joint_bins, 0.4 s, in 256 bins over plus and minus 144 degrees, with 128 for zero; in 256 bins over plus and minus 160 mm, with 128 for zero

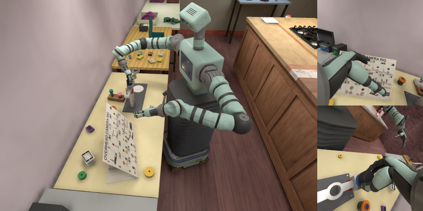R joints 64 56 -47 95 138 -95 -27, 458 -149 1028, 0 -1 -100, -23 97 0, 35, tips 12 16 105, 18 63 106, 3 65 105. L joints 5 88 -2 131 72 -33 102, 442 250 1102, 25 -78 -57, -96 -29 -2, 81, tips 13 10 103, 18 -89 104, 3 -89 105. Torso joints 289. Base. Camera 540 883 1762, -20 -68 -70, -96 29 -1

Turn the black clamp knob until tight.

126 136 126 146 94 147 177 63 128 130 127 128 125 127 128 126 127 129 128 128 128 128 128 128 255 128 128 128 128 128 128 128 128 128 128 128 128 128
